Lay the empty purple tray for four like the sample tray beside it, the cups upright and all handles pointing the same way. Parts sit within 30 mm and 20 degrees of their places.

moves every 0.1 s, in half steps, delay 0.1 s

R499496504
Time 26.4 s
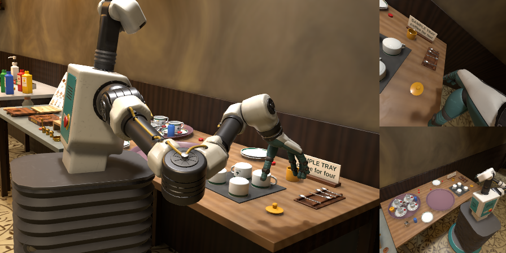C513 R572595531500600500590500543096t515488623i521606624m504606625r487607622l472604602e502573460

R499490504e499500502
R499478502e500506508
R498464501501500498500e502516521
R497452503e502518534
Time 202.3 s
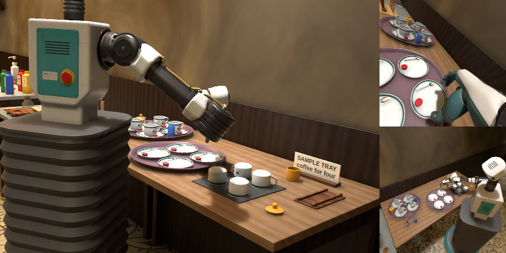C513 R529600660487598512527492596073t515503624i524591626m506591626r490540565l479539559e522562551

R561496498502538492500
R562496494502538492500
R564498488500538494500
R563496484500538494500
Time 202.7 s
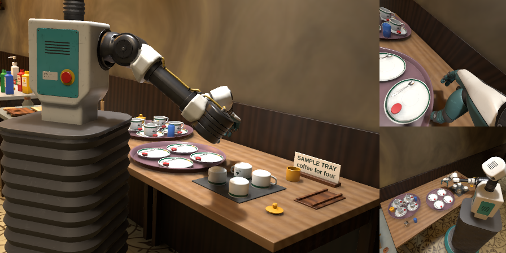C513 R543600660495599516552489585074t515502625i524591626m506591625r490540566l479539560e522563551

R565496480500538494500
R566496476500538494500
R564496474500538494500
R566496470498538493500
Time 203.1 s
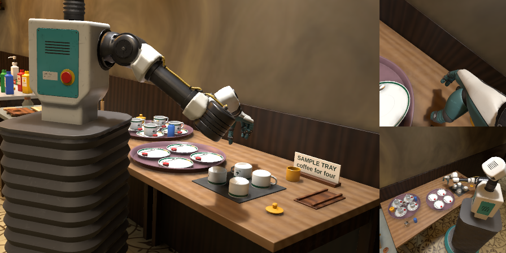C513 R558600655503599516573487567074t515502625i524591626m506591625r490540566l479539560e523561551

R569496465497538495500
R570494461497538495500
R570496454498538493500
R570496450498538493500
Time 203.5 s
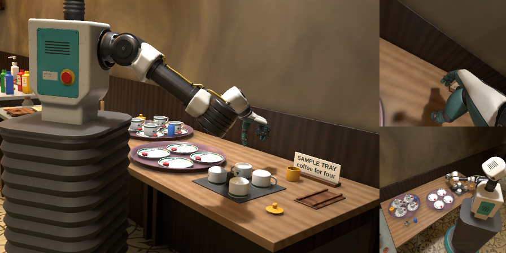C513 R573600647510599512588485545074t515502625i524591626m506591625r490540566l479539560e525558551

R571496446497538495500
R572494442495538494500
R572496440495538494500
R572496440495538496500
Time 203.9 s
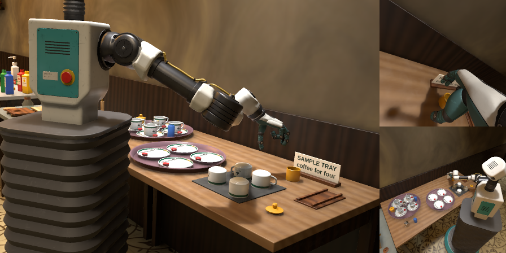C513 R589599635517598507597482519074t515502625i524591626m506591625r490540566l479539560e528553550

R570500442497536497500
R562506448497532495500
R543528461497524495500
R520554481
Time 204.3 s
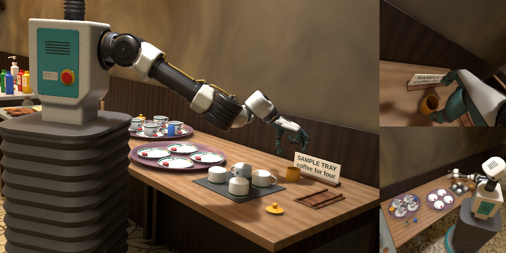C513 R604601623520598500598480495074t515502625i524591626m506591625r490540566l479539560e528554553

R504550495498504499500
R498522499
hold
hold
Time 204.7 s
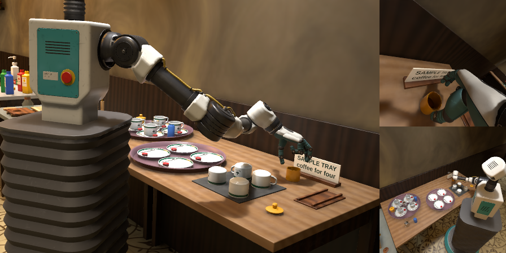C513 R605609622520598498598480491074t515502625i524591626m506591625r490540566l479539560e523563558

R496524501
R496550501501498498500
R496550501
R498530501t500504500i500495500m500494500
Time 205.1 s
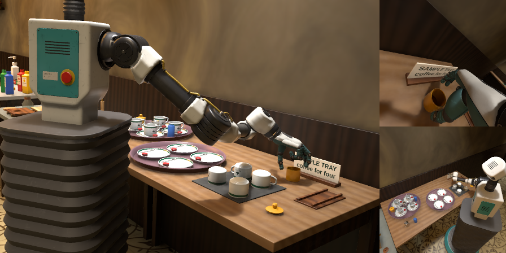C513 R605616622521598498598479492074t515502625i524591626m506591625r490540566l479539560e521567560

R498518501t500510500i500489500m500488500
R496512499t500510500i500489500m500488500
R496506499t500510500i500489500m500488500
Rt500509500i500490500m500495500
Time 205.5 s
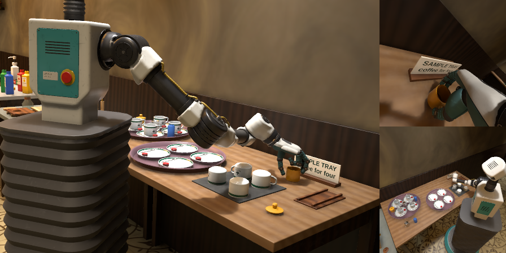C513 R605621622521598499597479492054t515512625i524581626m506580625r490540566l479539560e518570562

Rt500509500i500495500m500501500
Rt500500499i500499499m500498499
Rt501505499i499497499m500494499r500500499l500500499
Rt501510498i499493499m500491498r500500497l500500497
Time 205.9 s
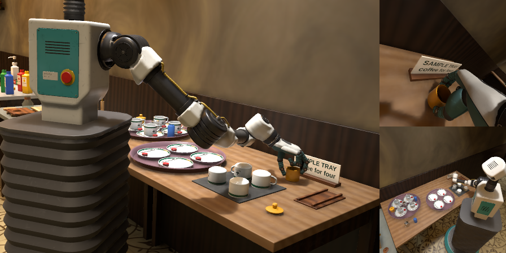C513 R605621622521598499597479492049t515514625i524577625m506578625r490540566l479539560e518570562

R498494499t501514498i499493499l501500497
R498480499t501515498i499492499m500492498r500500497
R501458498t501515498r500500497l501501498
R501426498l501500498
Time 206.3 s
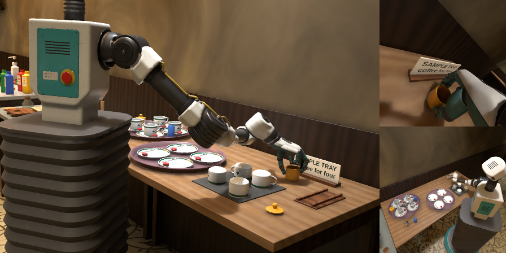C513 R605617622521598499597479492046t515514624i524575625m506575625r490540562l479540556e520568560

R498402501r500500497l500500498
R488402513500496500500l500500498
R477418528500492500500r500501497l500500498
R463446552500486500500
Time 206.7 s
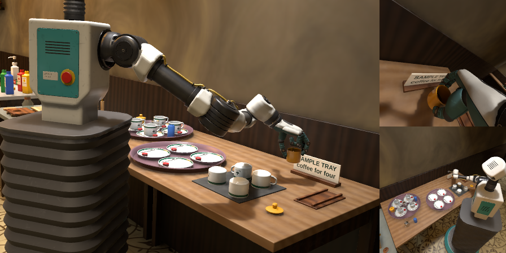C513 R604601623521598499598479494046t515514624i524575625m506575625r490540559l479540554e526558555

R451472571500480500500r500501498l500501498
R441490584499474502500
R437494590500472500500
R437496592500472500500t500515498r500501499l500501499
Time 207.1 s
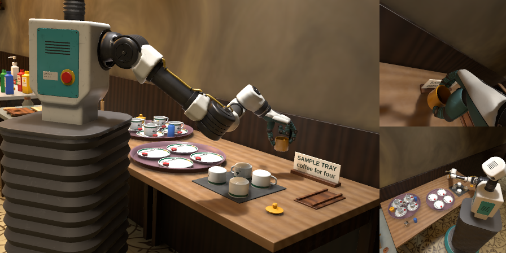C513 R594596639521598502597479509046t515514624i524575625m506575625r490541557l478541552e524563561

R435498591500472500500
R435496589500474500500
R437496590500474500500r499502499
R437496592500472500500
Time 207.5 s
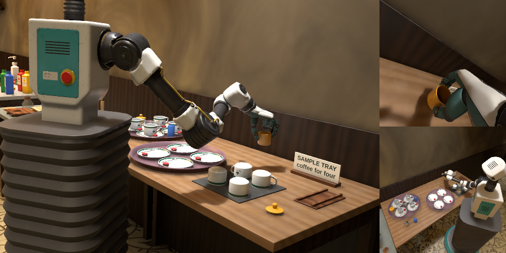C513 R581596658520598506594479528046t515514624i523575625m506575625r490542556l478542551e514575576

R437498590500472500500
R435496589501472498500
R435496589502472499500
R436496587502472501500
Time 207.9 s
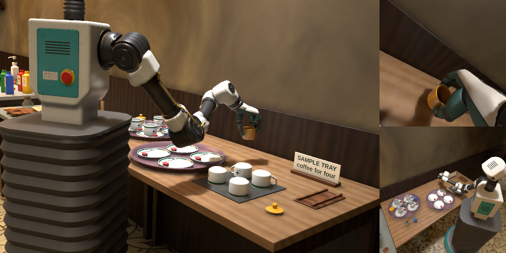C513 R566596680519598510585479549046t515514624i523575625m506575625r490543556l478542551e500581596

R438496586500474500500
R437496590500474500500
R435496589500472500500
R435496589502472501500
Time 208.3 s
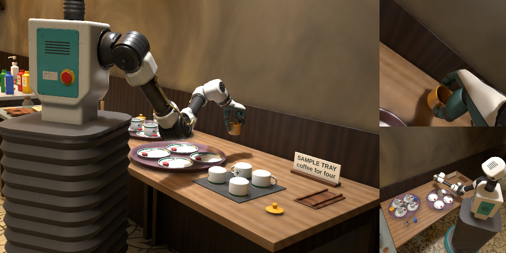C513 R555596697516598513575479563046t515514624i523575625m506575625r490543556l478542551e493580607

R438496588502472501500
R438494588502472501500
R442494581500476500500
R460494550500484500500
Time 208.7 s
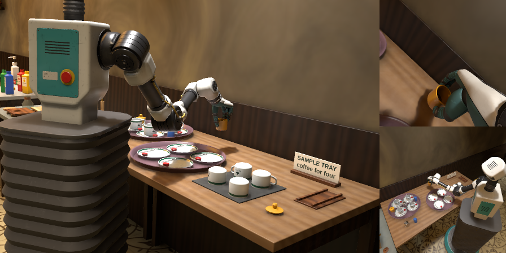C513 R542596716513598516561479577046t515514624i523575625m506575625r490543556l478542551e485576620

R485496516
hold
R499496496
hold
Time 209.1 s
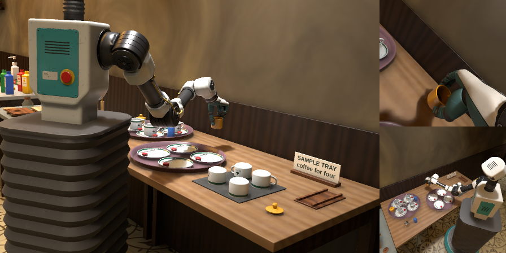C513 R539596720512598516557480580046t515514624i523575625m506575625r490543556l478542551e482573625

hold
hold
R496498499
hold
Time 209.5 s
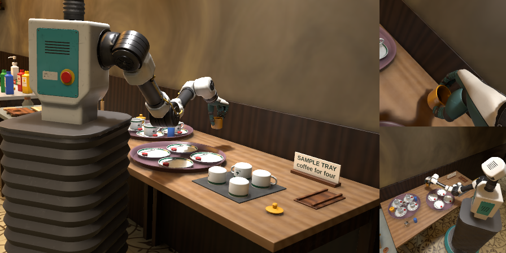C513 R538596720512598517557479580046t515514624i523575625m506575625r490543556l478542551e482573625

hold
hold
B500504497
B499516488
B498530476
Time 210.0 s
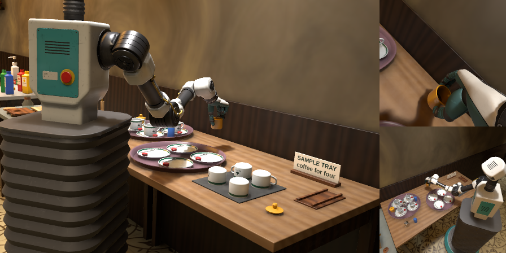C513 R539597720512598517557480579046t515514624i523575625m506575625r490543556l478542551e481573624

R487490500 B497541467
B497545465
B498540470
B499528478
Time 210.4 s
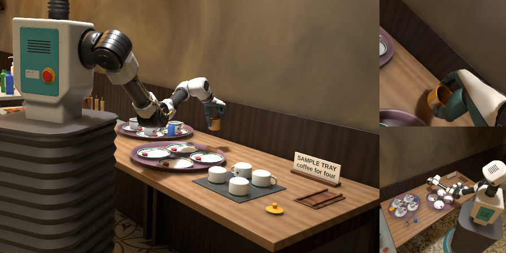C513 R534596712514598515564479574046t515514624i523575625m506575625r490543556l478542551e469573622

B499512490
B498509492
R510500495502500501500 B496519484
B494533472
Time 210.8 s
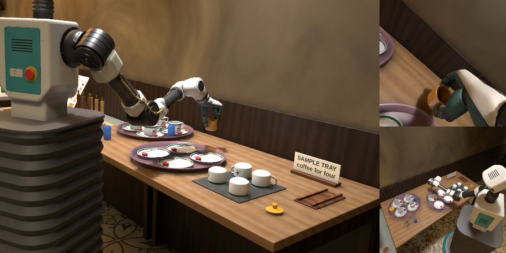C513 R533597708514598515568480571046t515514624i523575625m506575625r490543556l478542551e464573621

B492541467
R475486505 B491542467
B493536472
B496522483
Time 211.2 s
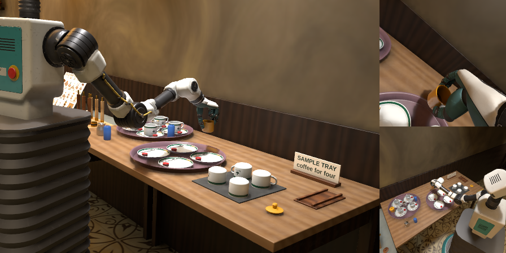C513 R524595697517598514574478564046t515514624i523575625m506575625r490543556l478542551e446573617

hold
Rt502516498i500493499
hold
hold
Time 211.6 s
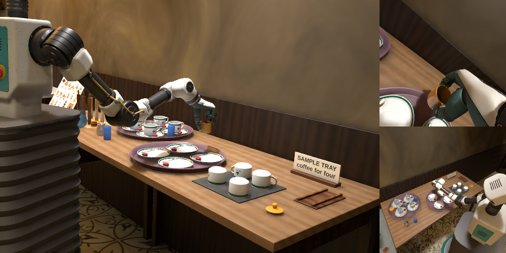C513 R525596695516598513576479562046t515514624i524575625m506575625r490543556l478542551e446573616

hold
hold
hold
hold
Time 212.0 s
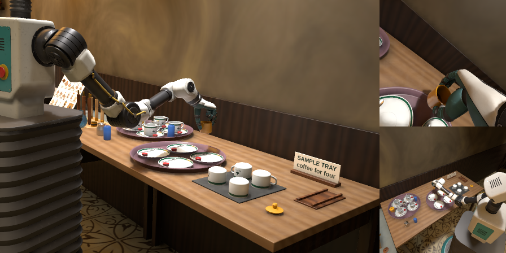C513 R524596695516598513575479562046t515514624i524575625m506575625r490543556l478542551e445573617

hold
hold
R497528497
R497562495
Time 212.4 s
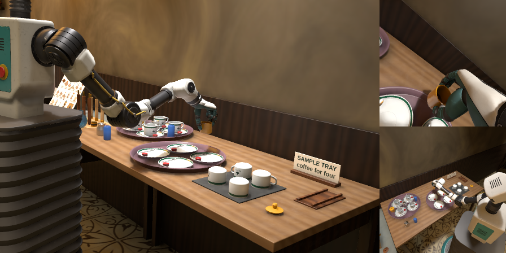C513 R525596695516598513576479562046t515514624i524575625m506575625r490543556l478542551e446573617

R497578495
R499568498
R498558499
R498544499
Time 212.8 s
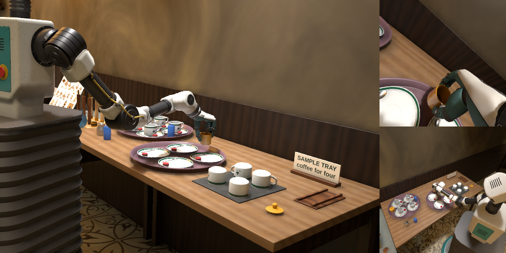C513 R525611694516598513576479562046t515514624i524575625m506575625r490543556l478542551e444575615

R498530499
R496520499
R496508499
hold
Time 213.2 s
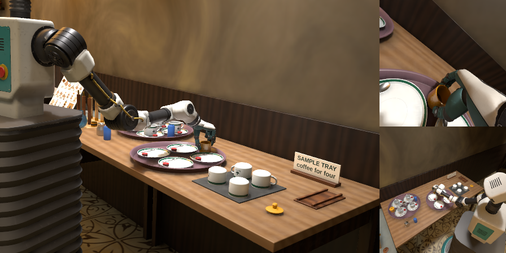C513 R525619694516598513576479562046t515514624i524575625m506575625r490543556l478542551e444576615

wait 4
R499494498
hold
hold
hold
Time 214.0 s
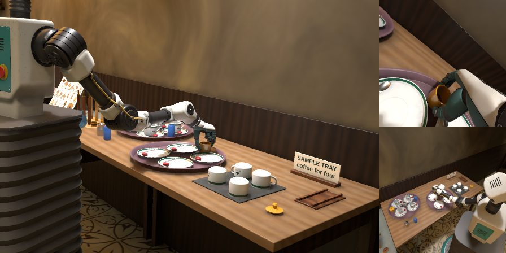C513 R525620694516598513576479562046t515514624i524575625m506575625r490543556l478542551e444576615

Rt500508499i499496499m500496499
Rt499500500i500499500m500499500
Rt500498500i500502500m500502500
Rt500496500i500505500m500505500
Rt500492500i500512500m500512500r500499502l500499501
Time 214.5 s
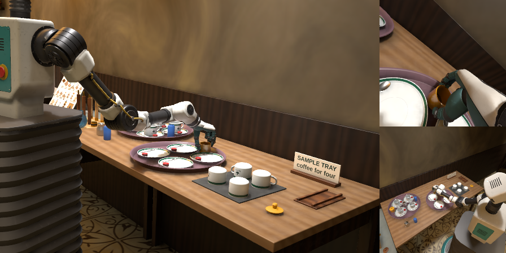C513 R525620694516598513576479562051t515511624i524577625m506578625r490543556l478542551e444576614

Rt500493500m500510500r501496503l501497503
Rt500498500m500506500r500499505l501498505
Rr500499504
R498484501r500500506l500500502
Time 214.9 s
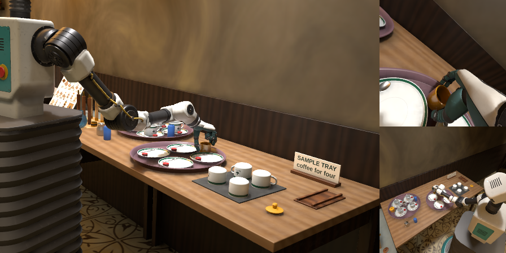C513 R525620694516598513576479562066t515506624i524587625m506587625r490541560l479539555e444576615

R498462501l500500502
R498434499r500500504
R500410494500502500500l501500502
R505412476499506502500t500512500i499488500m500488500l501500503
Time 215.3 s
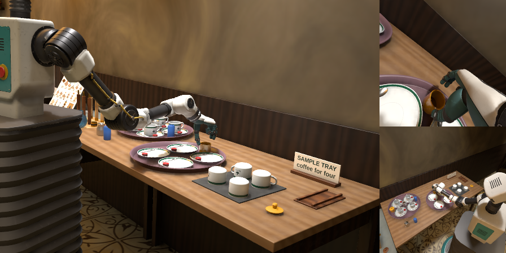C513 R525611694516598513576479562065t515507624i524587625m506587625r490540565l478539557e444576615

R513436452499514502500
R521468425499522504500t500511500i500488500m500488500
R529486404501526504500t500509500i500495500m500495500
R531496397501528504500t500502500i500495500m500495500
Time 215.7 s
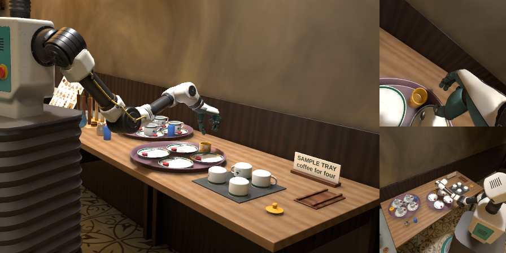C513 R530599680516598511584481550039t515520625i524573625m506573625r490540566l479539560e448578606

R532500395499530504500t500503500i500496500m500496500
R531498397499530504500t500501500i500499500m500499500
R532496395500530506500t500507498i500498499m500498499r500500499l500500499
R531496397500530506500t500503500i500499500m500498500r500499500l500500499
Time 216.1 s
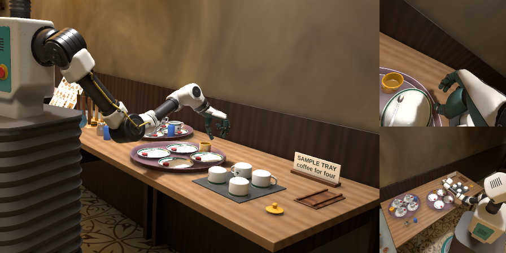C513 R536600660515599508593483533033t515522625i524571625m506571625r490540566l479539560e452581595

R531498397499530504500t500506499i500496500m500496499r500500499l500500499
R531498397499530504500t500498501i500502501m500501501r500500501l500500501
R533498393499530504500t500498500i500501500m500501500l500500501
R532496395501530504500i500501500
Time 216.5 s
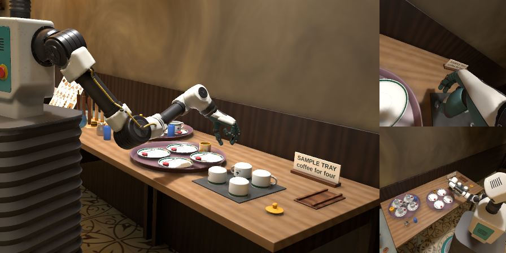C513 R544600638513599506598487512028t515526624i524569626m506569625r490540566l479539559e459580578

R532496395500530506500t500499500
R532496395498530506500
R532498395499530504500
R532498395499530504500
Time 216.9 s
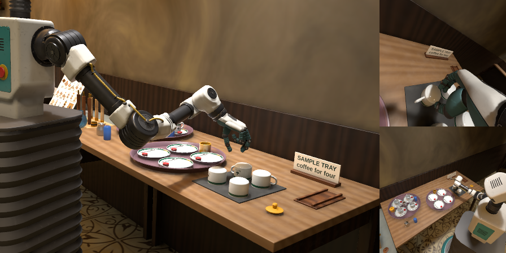C513 R551600615510599503599491490030t515524624i524569625m506569625r490540566l478539560e466573561

R534496395499530504500
R534496395501530504500
R532498395501530504500
R532496395498530506500
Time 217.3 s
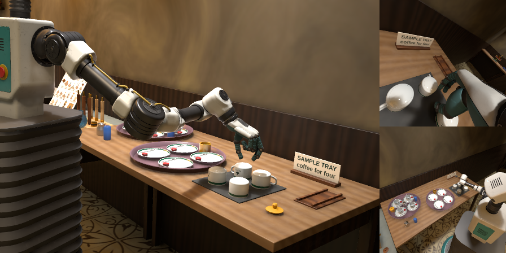C513 R558601593507600502595494468030t515524624i524569625m506569625r490540566l478539560e472561544

R532496395498530506500
R532496395501530504500
R531498397501530504500
R532496395499530504500
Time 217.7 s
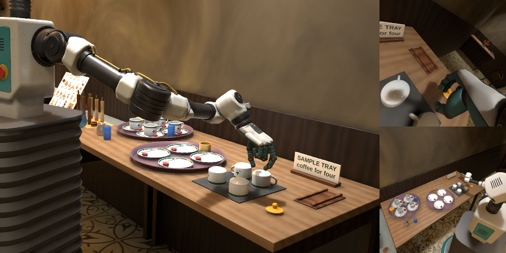C513 R566601571504600501586497448030t515524624i524569625m506569625r490540566l478539560e476545535

R532498395499530504500
R527506406499526504500
R518526428499520504500
R510548455499512502500
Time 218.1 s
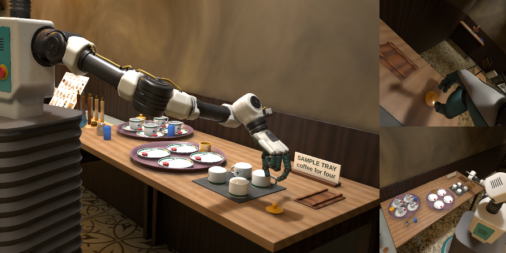C513 R573603550500600501574500432030t515524624i524569625m506569625r490540566l478539560e477543535

R501568484
R494560498
R493530504498500499500
R495502503
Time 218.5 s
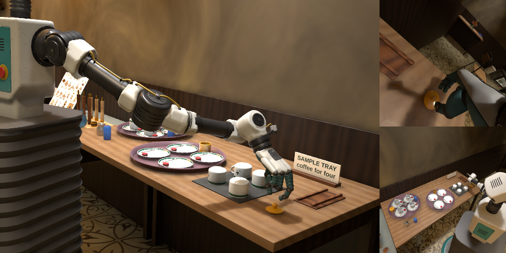C513 R574615546499600501571501430030t515524624i524569625m506569625r490540566l478539560e476554545

hold
hold
hold
R495496503
R493496502
